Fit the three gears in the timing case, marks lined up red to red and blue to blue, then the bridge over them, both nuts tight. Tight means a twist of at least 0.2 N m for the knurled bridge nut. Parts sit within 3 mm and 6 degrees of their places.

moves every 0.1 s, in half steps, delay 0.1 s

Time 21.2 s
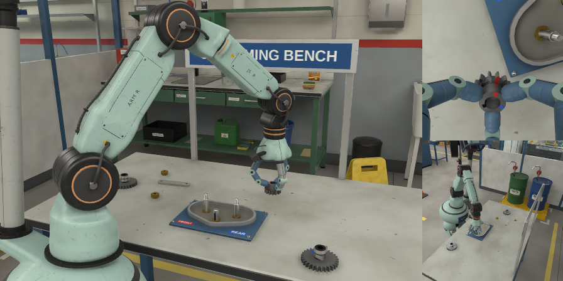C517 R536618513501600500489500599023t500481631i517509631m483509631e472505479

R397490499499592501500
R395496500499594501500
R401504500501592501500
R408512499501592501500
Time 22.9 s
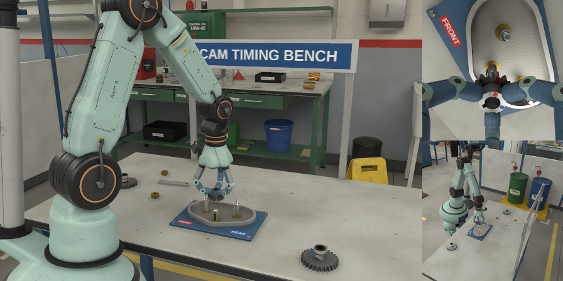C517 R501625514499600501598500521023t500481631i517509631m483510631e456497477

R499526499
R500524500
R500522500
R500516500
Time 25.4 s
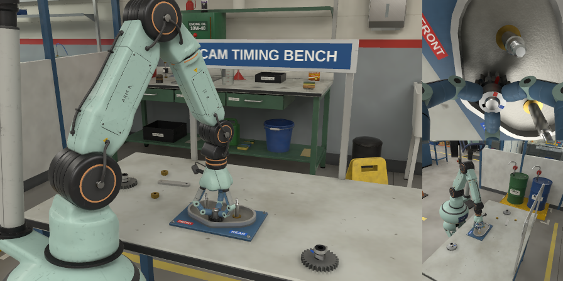C517 R501640514499600501598500521025t500479632i518510632m482510632e465504484

Rt500490500i509505500m491505500
Rt500490501i509505500m491505500
Rt500493501i507504501m494504501
Rt500498501
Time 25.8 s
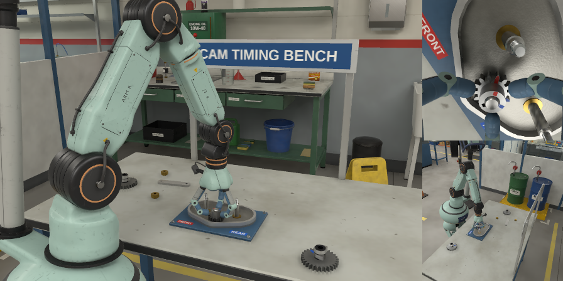C517 R501640514499600501598500521043t500470632i525514632m475514632e465504484

R500494500
R500484500
R500468500
R500446500
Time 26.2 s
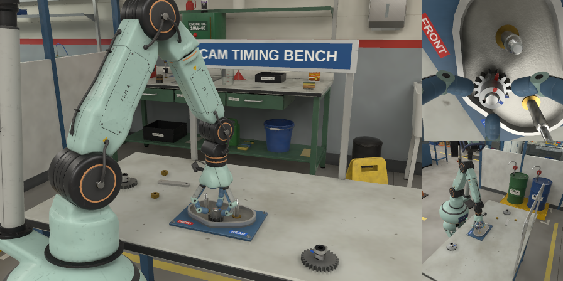C517 R501638514499600501598500522046t500469633i527515632m473515632e464503484

R497440503
R491446508
R474460525499502501500
R451470547499504501500
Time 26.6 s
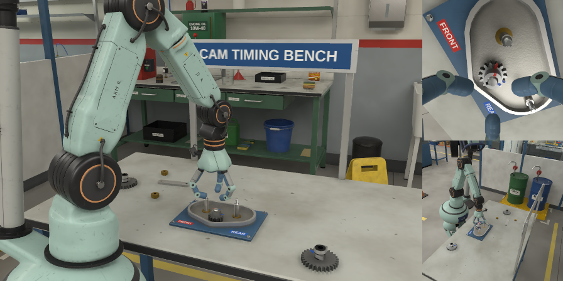C517 R498625517499600501598500521046t500469633i527515632m473515632e455497477

R429478565499506499500
R412484581500508500500
R403488590500508500500
R404492588500508500500
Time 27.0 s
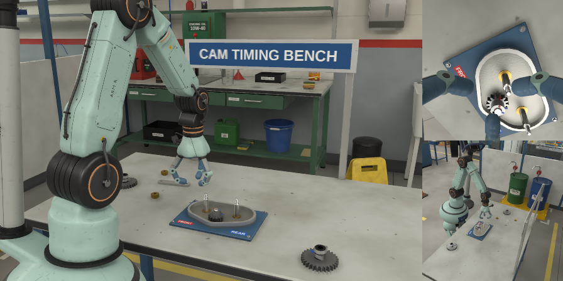C517 R482621531500600500599500516046t500469633i527515632m473515632e450496479

R403496590501510501500
R402500591500510503500
R402502591500508503500
R402504591501508501500
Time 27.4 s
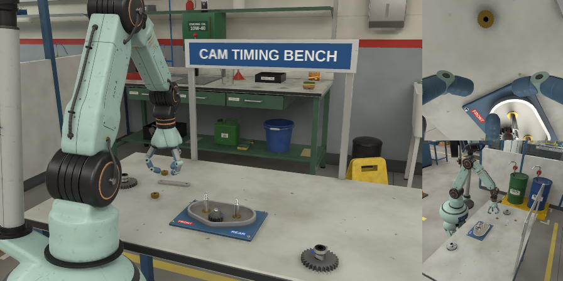C517 R458620554500600499600500509046t500469633i527515632m473515632e444500490

R400506592501508501500
R400510592501508501500
R400514592501510501500
R403518590501510501500
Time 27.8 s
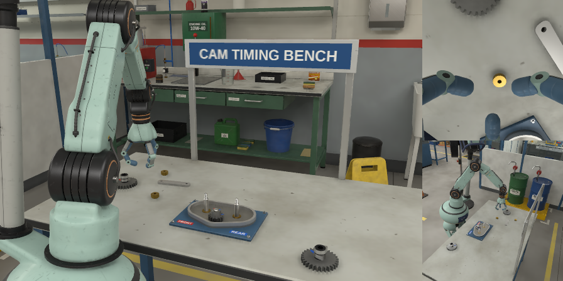C517 R439622571501600499600499503046t500469633i527515632m473515632e439505501

R412524584501508501500
R426530570501508501500
R445530552
R470528529503504500500
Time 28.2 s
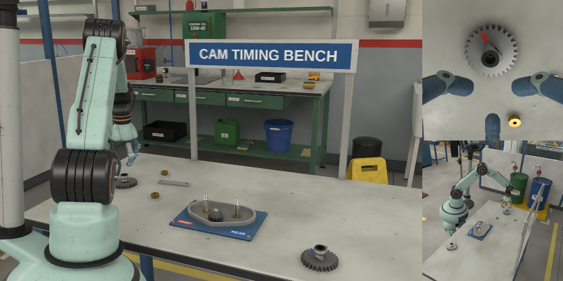C517 R420627588501600499600499496046t500469633i527515632m473515632e430516515

R488520511
R497510503501502501500
hold
hold
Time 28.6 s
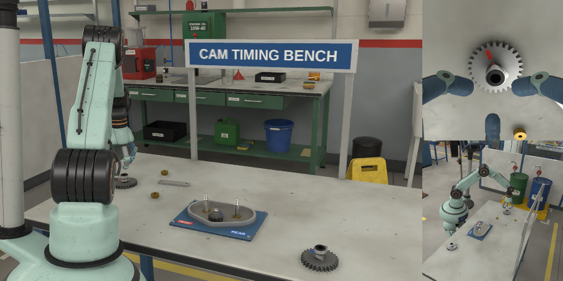C517 R418630591500600500600500495046t500469633i527515632m473515632e428520519

hold
R500510503i499499500m501499500
R500518506t500503499i494497498m506497498
R501526507t500501500i498499499m502499499
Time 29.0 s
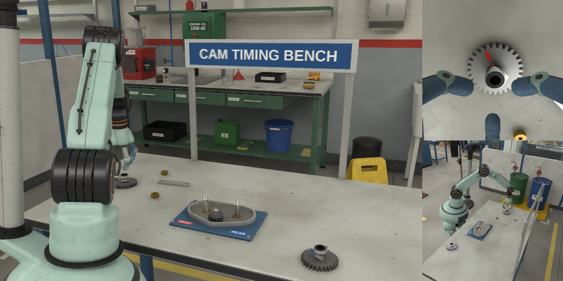C517 R418632591500600500600500495044t500469633i526515632m475515632e428521520

R501532507t500504498i494497497m506496497
R501534504t500501500i501500501m499500501
R500532500
R500526500t500500501i502501502
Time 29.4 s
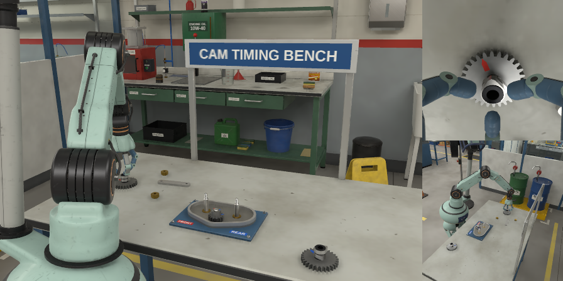C517 R418640592500600500600500495038t500472632i523513632m477513632e428525523

R500516500
R500508500
hold
hold
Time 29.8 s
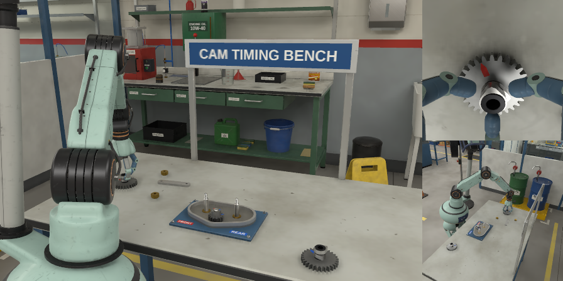C517 R418642592500600500600500495040t500472633i524514632m476514632e428526524

Rt500506500i496498500m504498500
hold
Ri496498500
Rt500503500i496498500m504498500
Rt500502500i496498500m504498500
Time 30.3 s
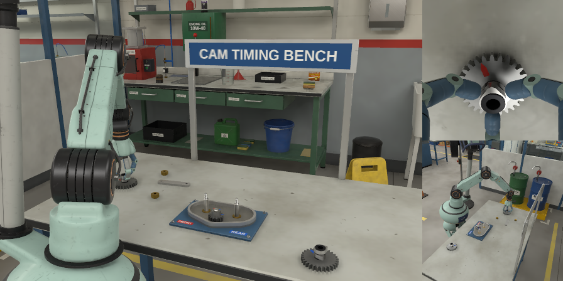C517 R418642592500600500600500495030t500478633i520511632m480512632e428526524

Rt500503500i496498500
Rt500503500i496498500m499500500
Rt500504500i501500500m499500500
Rt500502498i495497497m505497497
Rt500507495i489493492m513493492
Rt500510492i483490488m518490488
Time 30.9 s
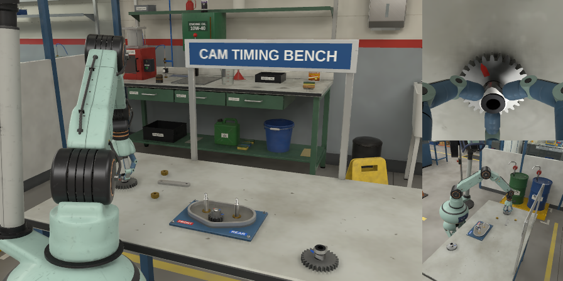C517 R418642592500600500600500495025t500481633i517510633m481511632e428526524

Rm516491489
R500498500i484492489
R500492500m516491489
R500482500t500510493i483492488
R500468500t500511492i482491487m518490487
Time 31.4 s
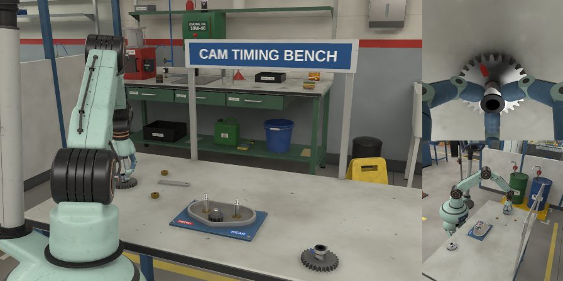C517 R418642592500600500600500495022t500482632i516509632m482510632e428526524

R501456499t500513491i481490485m520489485
R507434493500494500500t500514490i480489483m522489483
R519424482500484500500t500514491i480489484
R545428463501462501500
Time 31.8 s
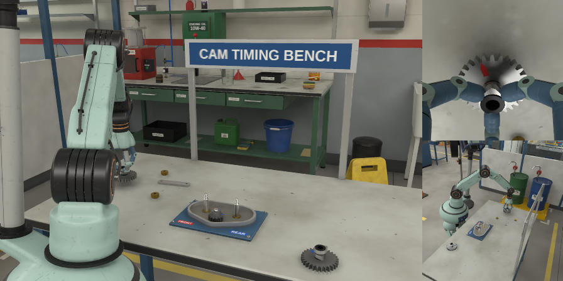C517 R419632592500600500600500496022t500482631i516509631m482509632e428521520

R568440444499438501500
R581452431500422500500
R584464429500416500500
R587472426500412500500
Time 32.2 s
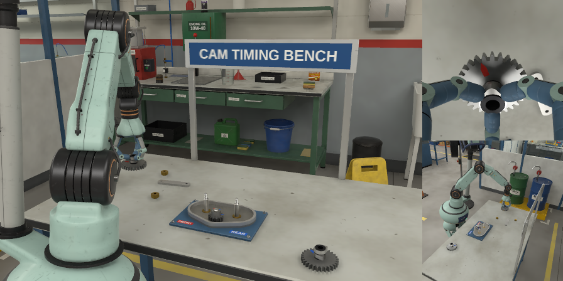C517 R434619579500600501589500545021t500482631i516509631m483510632e437507503

R587478426497412500500
R588482424499412499500
R590486423500410500500
R590492423500412500500
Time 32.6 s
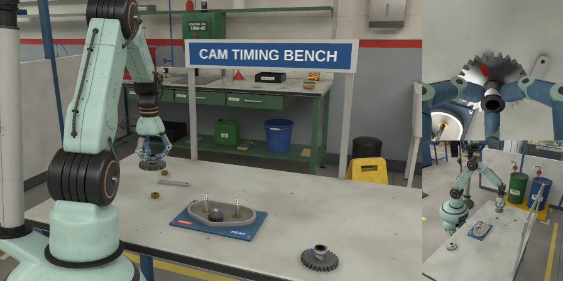C517 R451615564500600501550499587021t500482631i516509631m483510632e442501493

R591496424499412499500
R588498424499412499500
R588500424499412499500i479491484
R587506429499414499500
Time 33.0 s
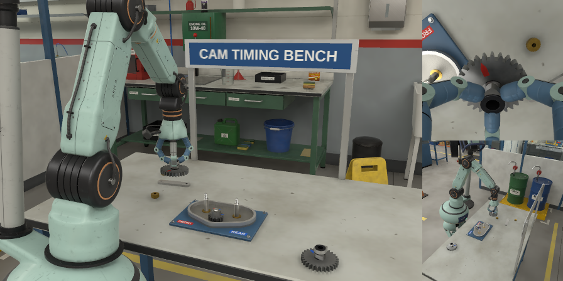C517 R471614547499600501484499599021t500482631i516509631m483510632e446497483

R584510431499412499500
R569514442500416500500
R553518455500420500500
R535518470500438497500
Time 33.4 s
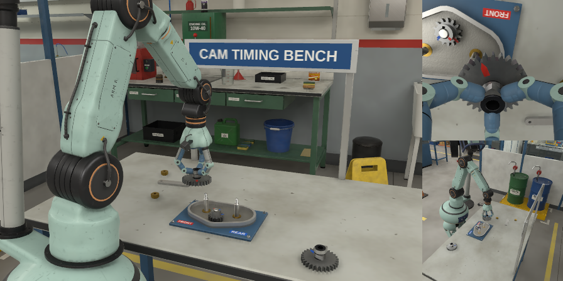C517 R488617533499600501428499569021t500482631i515509631m482510632e450496479

R517514486500464497500
R507508493499482499500
hold
hold
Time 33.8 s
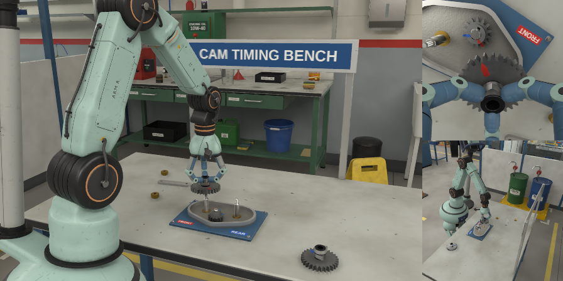C517 R493620528500600500409500542021t500482631i515509631m482510632e453497479

Rt500513491m523489481
R500498500501498499500
R500498497508494500500
R500500494514492500500
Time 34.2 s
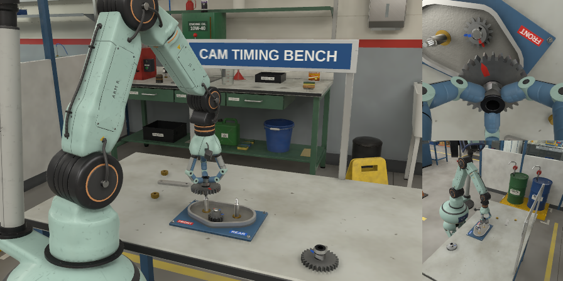C517 R493621528500600503408499540021t500482631i515509631m482510632e453497479

R499502496510494499500
R500504500503498500500
R500508500
R500512500
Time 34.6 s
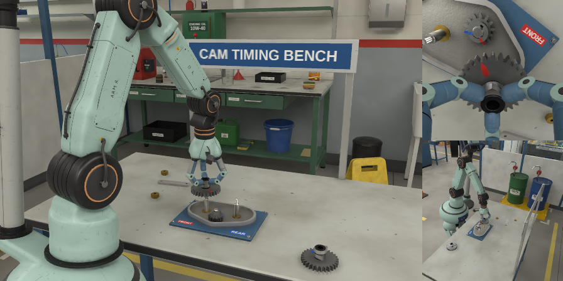C517 R493622528500600507407497537021t500482631i515509631m482510632e453497478

R499514499
R500516500
R500514500
R500510500
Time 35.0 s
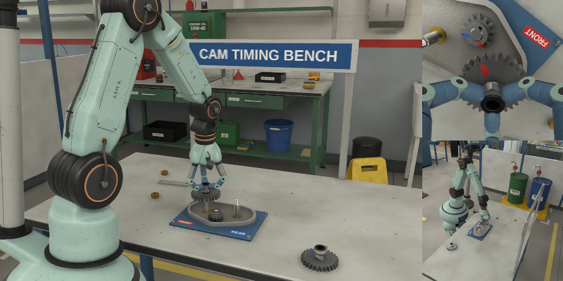C517 R493626528500600507407497537021t500482631i515509631m482510632e455498480

R500508500
R500508500
R500512500
R500518500
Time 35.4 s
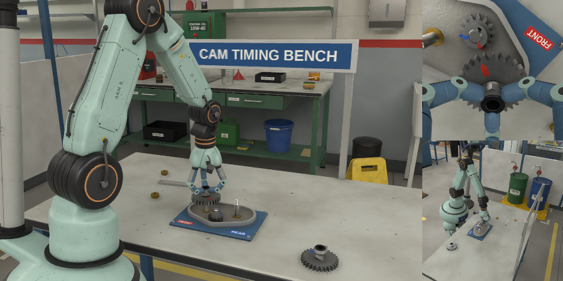C517 R493629528500600507407497537021t500482631i516510631m482510632e456499482

R500520500
R500518500
R500514500
R500510500
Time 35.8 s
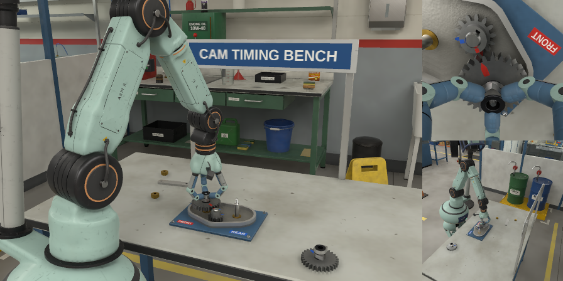C517 R493634528500600507407497537021t500482631i516510631m483510632e458501484

R500508500
R500508500
R500508500
R500508500
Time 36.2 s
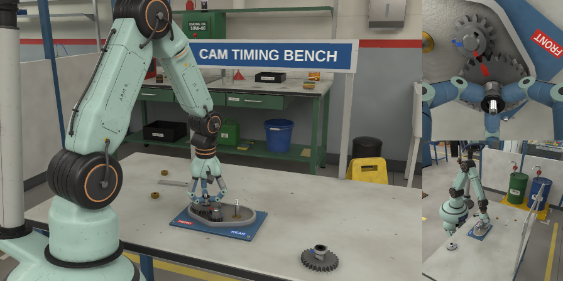C517 R493637528500600507407497537021t500482631i516510631m483510632e460502486

R500504500
R500500500
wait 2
R500500500t500510494i484492489m519492486
Rt500503498i494497497m507497496
Rt500499500i501500500m499500500
Rt500497500i502501500m498501500
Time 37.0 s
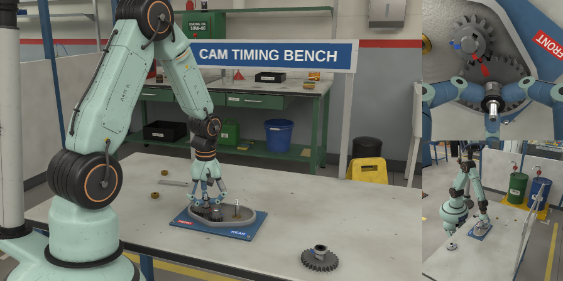C517 R493638528500600507407497537023t500482631i516510632m482510632e461503487

R500500500t500495500i503502500m496502500
Rt500487502i510506500m491506500
Ri511507501m491506500
Rt500493501i508504501m495504500
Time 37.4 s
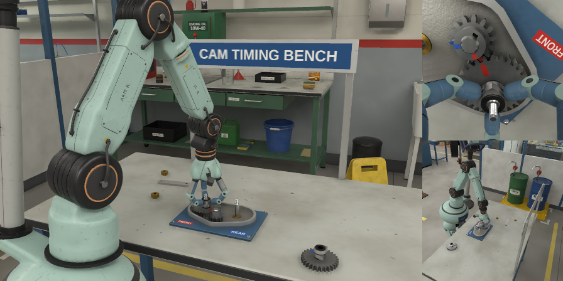C517 R493638528500600507407497537033t500476632i520512632m478512632e461503487

R500498500i503501500m499501500
R500490500
R500480500
R500464500
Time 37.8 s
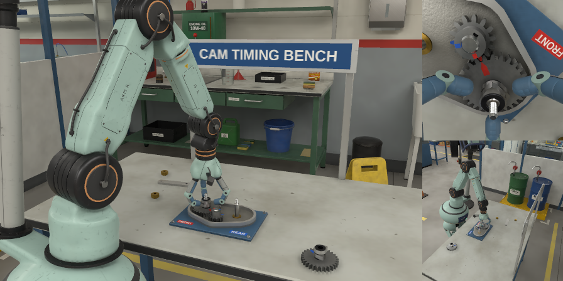C517 R493636528500600507407497537047t500469633i527516632m473516632e459502486

R501452499
R509452492500506500500
R519456482500518503500
R542466463498542504500
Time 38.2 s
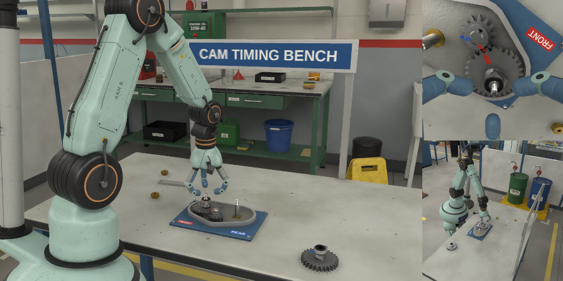C517 R494628527500600507408497539047t500469633i527516632m473516632e456499481

R565476444498566504500
R584484429497582506500
R591488419496590504500
R594494419496592504500
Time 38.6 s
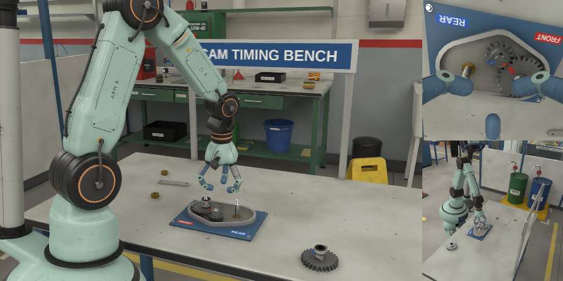C517 R510621513499600507441494581047t500469633i527516632m473516632e459497474

R595498417496592504500
R597502413493592504500
R597504413494592503500
R597508416494592503500
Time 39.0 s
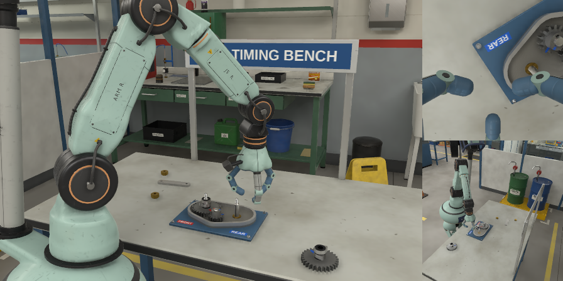C517 R528621497499600505499495600047t500469633i527516632m473516632e467500472

R595510417493590501500
R595516417494590500500
R591522419494592500500
R577528433494590500500
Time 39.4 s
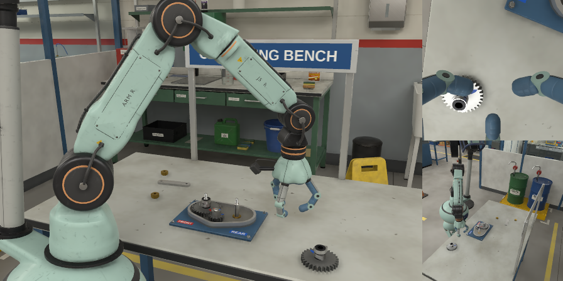C517 R552623475499600502571499571047t500469633i527516632m473516632e485509466

R561532448496584498500
R539532466497566497500
R517526483499544499500
R504514496499522499500
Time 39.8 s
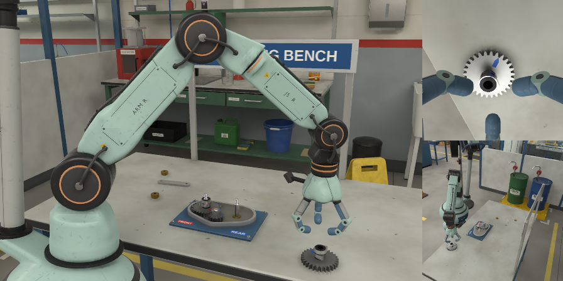C517 R562629465499600500596500526047t500469633i527516632m473516632e492515463

hold
hold
R500500500
R500502500t500503499i497498500m502498500
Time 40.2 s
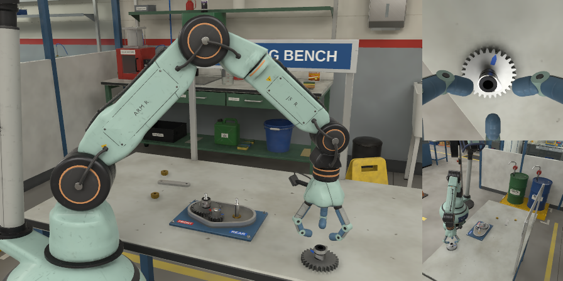C517 R563631465500600500599500517047t500469633i527516632m473516632e493515463

R499508496i495497498m505497498
R497516494t500503500i497499500m502498500
R497526491500502500500t500505498i493496497m507496497
R497532491t500501500i500500501m499500501
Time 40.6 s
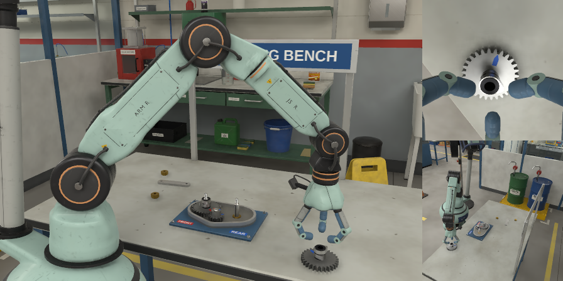C517 R563634464500600500599500516038t500472632i523513631m477513631e494517463

R499532496500502500500m499501501
R499530499t500498501i503502502
R500524500
R500516500
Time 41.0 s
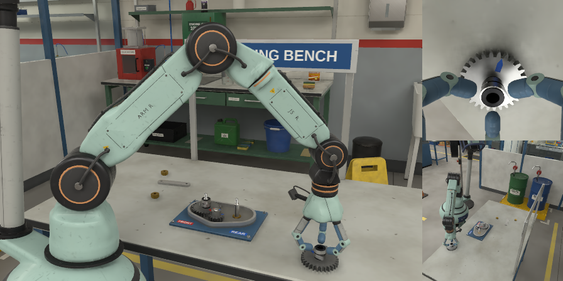C517 R562641463500600500599500515039t500472632i524514632m476514632e497520463

R500508500
hold
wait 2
Rt500506500i496498500m504498500
hold
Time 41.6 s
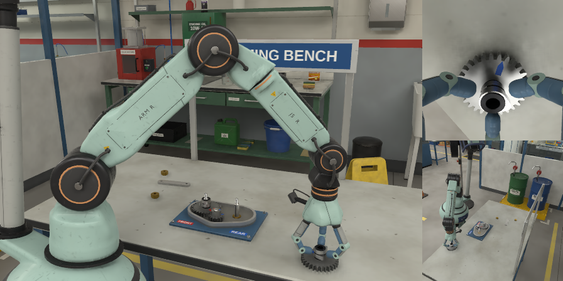C517 R562642463500600500599500515040t500472632i524514632m476514632e498520463

Ri496498500m504497500
Rt500503500i496497500m504497500
Rt500502500i496497500m504497500
Rt500497500i496497500m504498500
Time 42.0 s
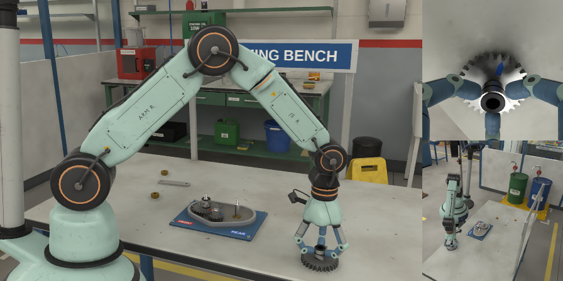C517 R562642463500600500599500515028t500478632i519511632m481511632e498520463

Rt500497500i499500500m504498500
R500500500t500503499i495497497m505497497
Rt500511495i487493491m512493491
Rt500516491i480489484m519489484
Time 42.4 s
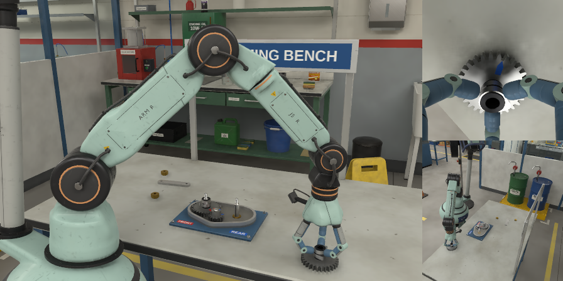C517 R562642463500600500599500515027t500477632i518510633m483509633e498520463

Rt500514491i479489483m521489483
hold
R500494500
R500488500
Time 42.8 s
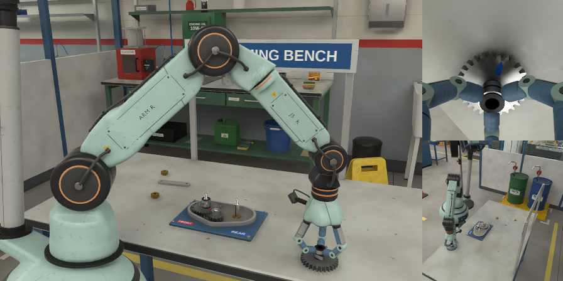C517 R562642463500600500599500515021t500481631i517509631m484508632e498520463

R500476500
R500460500
R494438506500496500500
R485418517500488500500
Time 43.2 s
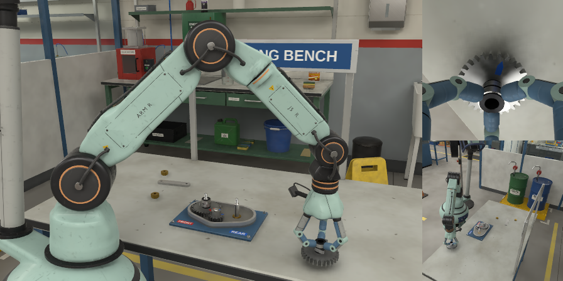C517 R562636463500600500599500516021t500481631i516509631m484508632e496518463

R467416537500472500500
R442422566500454500500
R424440589501440501500
R416456597501436501500
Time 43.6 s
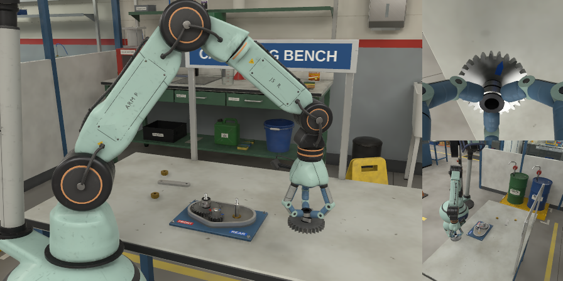C517 R551618477500600500588500547021t500481631i516509631m484508632e479505467

R416472597500436500500
R414482598501434501500
R413492600500436503500
R414500601501436501500
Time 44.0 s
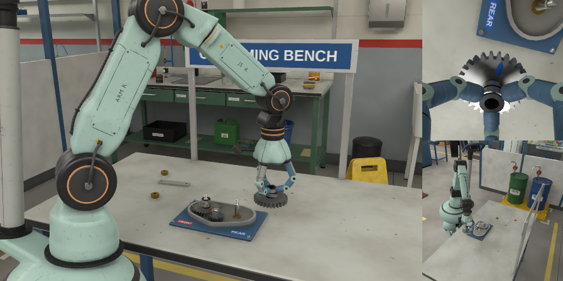C517 R534614496500600500560500580021t500481631i516509631m484508632e469501471

R421508591501436501500
R432516579501434501500
R450522558501442501500i480490485m521491483
R472522532501456501500
